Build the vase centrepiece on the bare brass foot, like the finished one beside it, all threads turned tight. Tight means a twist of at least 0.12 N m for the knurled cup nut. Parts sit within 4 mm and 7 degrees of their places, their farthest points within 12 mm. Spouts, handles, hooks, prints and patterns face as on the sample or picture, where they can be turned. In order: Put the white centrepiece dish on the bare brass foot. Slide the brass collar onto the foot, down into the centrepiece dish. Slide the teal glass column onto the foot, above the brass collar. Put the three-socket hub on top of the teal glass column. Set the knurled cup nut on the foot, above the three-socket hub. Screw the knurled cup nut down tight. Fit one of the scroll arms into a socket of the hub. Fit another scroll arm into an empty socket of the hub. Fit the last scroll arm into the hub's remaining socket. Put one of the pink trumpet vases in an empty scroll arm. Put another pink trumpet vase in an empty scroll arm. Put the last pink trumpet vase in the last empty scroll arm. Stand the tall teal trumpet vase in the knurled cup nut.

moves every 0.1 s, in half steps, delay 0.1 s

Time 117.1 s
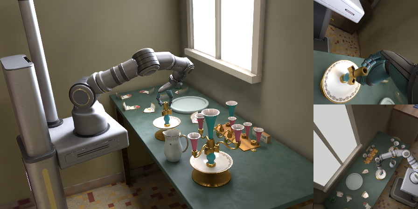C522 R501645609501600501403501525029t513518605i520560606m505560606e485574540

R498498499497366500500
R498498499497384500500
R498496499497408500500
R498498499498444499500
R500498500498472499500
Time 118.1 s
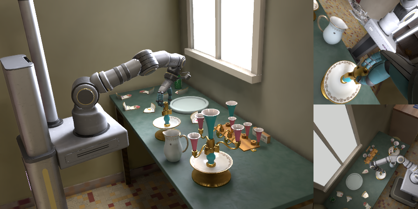C522 R501645608500600500422500437029t513519605i520560606m505560606e484580560

R498500499500508500500t500505500i500493500
R500500497500512500500t500505500i500493500m500494500
R500498497502512501500t499500500i500493500m500494500
R500498497502512501500i500498500m500494500
R501500498500514500500t500503499i499496499m500499499
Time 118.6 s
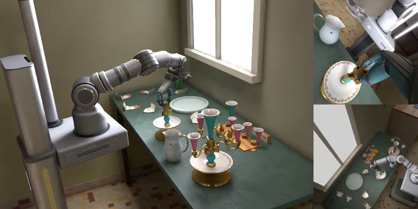C522 R501645608500600500418500442018t512521605i521552607m505552606e484580559

R500500500500532500500t501510498i499495498m500498498
R500500500500554500500t502515496i498492497m500496497
R500500500500584500500t502513497i499493498e510494448
R500498500500608500500t503512497
R500498500500624500500
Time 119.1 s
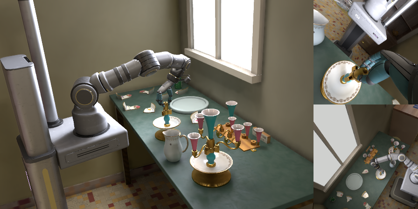C522 R501645608500600500403500476016t511523604i521551606m506551605e485579555

R500498500502628501500t503514496i498492497
R501498498502630501500t504515496m499495498
R501498498502630501500t504516496i498491497
R501498498502630501500
R501498498502630501500
